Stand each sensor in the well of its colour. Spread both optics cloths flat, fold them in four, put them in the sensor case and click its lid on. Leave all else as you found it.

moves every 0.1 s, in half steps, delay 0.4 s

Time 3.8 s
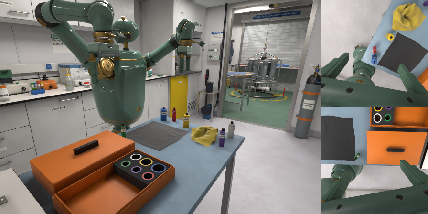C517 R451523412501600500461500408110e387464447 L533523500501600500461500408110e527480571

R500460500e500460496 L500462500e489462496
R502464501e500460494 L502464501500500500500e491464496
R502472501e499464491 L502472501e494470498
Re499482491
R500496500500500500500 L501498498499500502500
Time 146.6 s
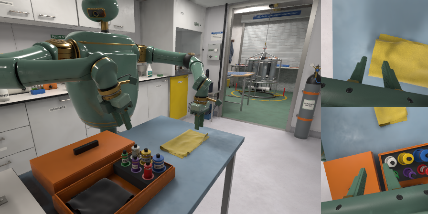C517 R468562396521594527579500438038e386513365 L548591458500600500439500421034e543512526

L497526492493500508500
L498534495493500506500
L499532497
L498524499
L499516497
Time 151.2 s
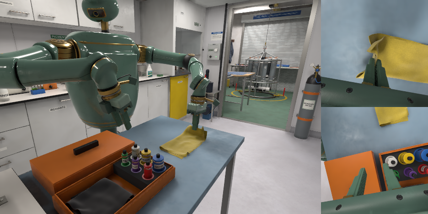C517 R468562396520594527579501438038e386513365 L540587448495600492439491421002e542512521

L450500437503502497500
L451526439504500495500
L455544445504498495500
L463552453503500497500
L468554461503500497500
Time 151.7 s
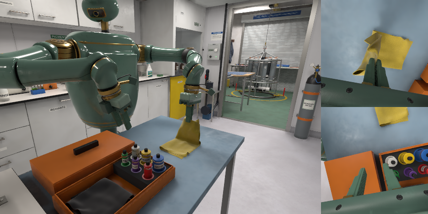C517 R468562396520594527579501438038e386513365 L530573434495600493439492421002e539504508

L473556465503500497500
L476556469501500496500
L478550474501500496500
L484540481501500496500
L489524489
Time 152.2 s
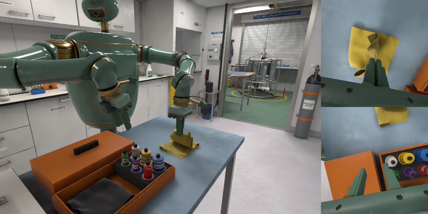C517 R468562396520594527579501438038e386513365 L519584421497600498439497421002e528511491

L497508497501500498521
hold
hold
hold
L498498499
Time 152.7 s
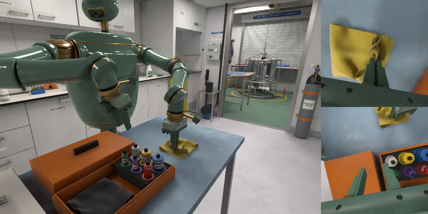C517 R468562396520594527579501438038e386513365 L514595414500600501439500421003e519518482

L490494487
L482482480498500499540
L487452488498500499540
L503424508498500499540
L526422543495500496540e559436545
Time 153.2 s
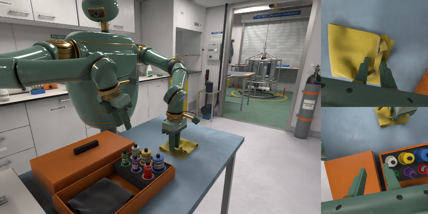C517 R468562396520594527579501438038e386513365 L514595414500600501439501421024e518518482

L543436571493500491537
L551448587492500488500
R503500503 L552452590492500488500
R517504516495500502500 L554452591494500489500
R536508529491500505500 L554452591493500491500
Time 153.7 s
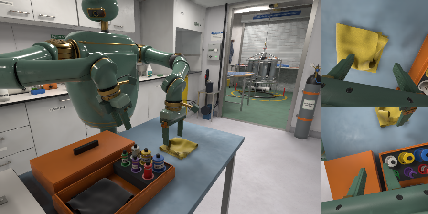C517 R468562396520594527579501438038e386513365 L514583415502600499439500421102e523510485

R557512547489498506500 L554452591493500491500
R571514559487498510500 L554452591492500488500
R579516566485500511500 L554452591492498488500
R581516567483500510500 L554452591494498489500
R581516567484500509500 L552452590494500489500
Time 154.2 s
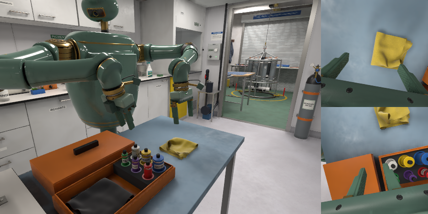C517 R471563399519595525579500438038e392513365 L527570437512599490439500421110e539497510

R581516567485500509500 L548454584494500489500
R581516567485500511500 L539462570495500491500
R578518564483500510500 L527474550496500494500
R565530552486498507500 L516486526
R549544539491498505500
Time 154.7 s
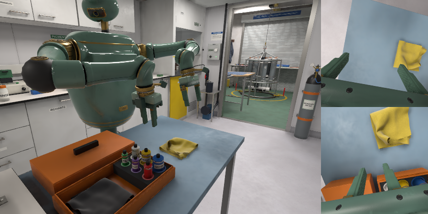C517 R492568415509599512579500439038e424514371 L541557460522596483439500421110e544491538

R526560521495500502500 L500498500
R510568508
R502564501
R499552502
R497530501
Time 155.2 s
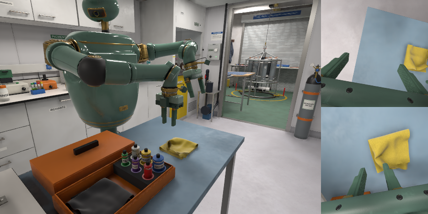C517 R510575431500600501580501440038e449514389 L547551471527594479439500421110e543490553

hold
R499500497
hold
hold
hold
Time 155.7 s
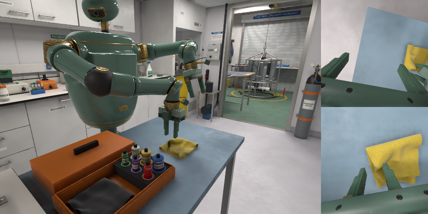C517 R511589432500600500579500439038e451523394 L547551471527594480439500421110e543490553

R512498481
R525498460
R540498438
R547500426
R543508431
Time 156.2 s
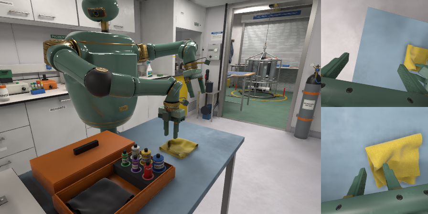C517 R511589431500600500579500439038e450523393 L547551471527594480439500421110e543490553

R531518450
R512528475
R493530495
R477520510
R468508515
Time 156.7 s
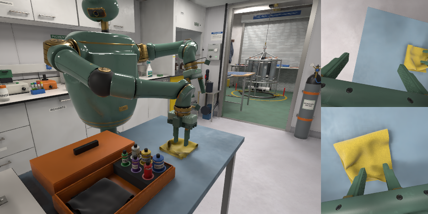C517 R521590415499600500579501439038e452523396 L547551471527594480439500421110e543490553

R462502515
R459500511
R459500505
R459500501
R460498492
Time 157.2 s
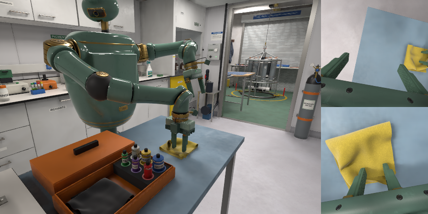C517 R518595415500600500579500439038e450526395 L547551471527594479439500421110e543490553

R462498487
R464500481
R467498480
R473482482
R484464491
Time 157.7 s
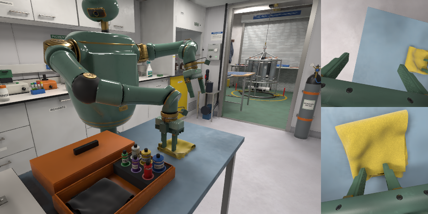C517 R507595415500600499579499439038e443527387 L547551471527594479439500421110e543490553

R500456515
R516458541
R530478566
R538500578
R533510569
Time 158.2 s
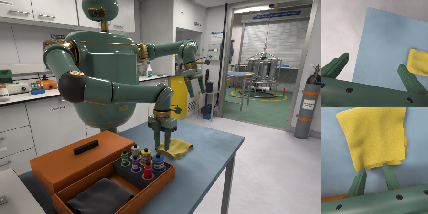C517 R501591411501600499579499439038e436524381 L547551471527594480439500421110e543490553

R523506550
R511502526
hold
hold
hold
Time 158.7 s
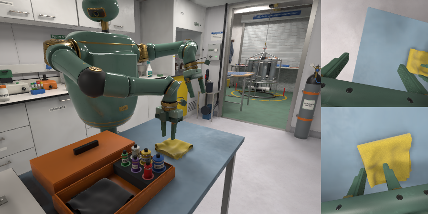C517 R509588428500600499579500439038e447522389 L547551471527594480439500421110e543490553

hold
R487506506498496495500
R475516507496494490500
R474524505495494491500
R484526502
R492518503498498499500
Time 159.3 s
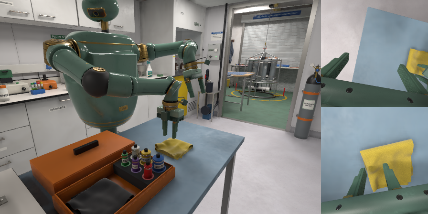C517 R510588430500600500579500439038e449523392 L547551471527594480439500421110e543490553

hold
hold
hold
hold
R500500500
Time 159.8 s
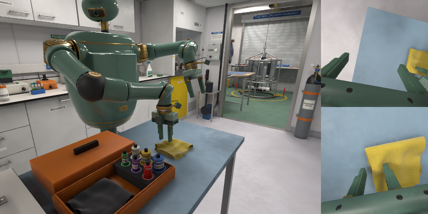C517 R505593431505600496581494442038e445526389 L547551471527594480439500421110e543490553

R500506500
R500512500
R500516500
R500516500
R500514500
R500512500
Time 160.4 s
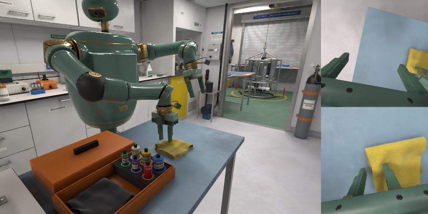C517 R505594431505600496581494442038e445526390 L547551471527594480439500421110e543490553

R498512499
R498514499
hold
R498514499500500500500
hold
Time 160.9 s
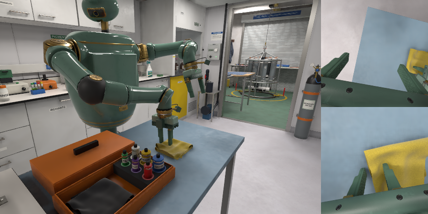C517 R506597431505600496582493442037e445529391 L547551471527594479439500421110e543490553

hold
R498512499
R496510499499500502500
R496508499499500502492
R499506497
R501506496500500500492
R505506493498500499500
R505508493498500499490
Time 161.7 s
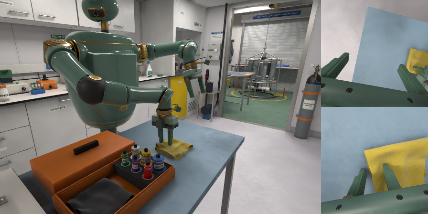C517 R506597431506600497582494442037e445529390 L547551471527594479439500421110e543490553

R507506494
R504506495500500500495
R507506494
R507506494499500497500
R507506492
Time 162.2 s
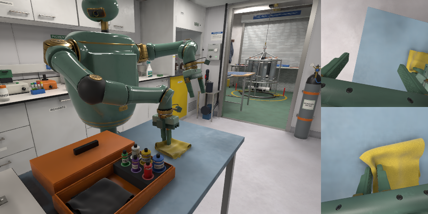C517 R507597430506600495581492443013e445529391 L547551471527594479439500421110e543490553

R505506493498500499500
hold
hold
hold
R501498498
